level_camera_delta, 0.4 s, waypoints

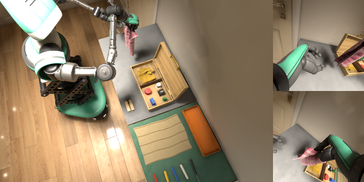R -26 895 801, 2 100 -1, 90 -1 43, 0, tips 12 39 124, 24 46 124, 5 51 125, -10 43 56, -22 42 51. L -108 1073 933, 43 55 -72, -86 1 -50, 29, tips 15 -25 124, 23 -69 125, 6 -69 126, -10 -40 66, -21 -39 60. Base. Camera 1230, 0 93 38, 100 0 0

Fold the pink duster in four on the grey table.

R500500500500500500501t507534483i493484492m500485491r500499500l500500500 L501510449489471491501t500500500i500500500m500500500r500500500l500500501 B500500500
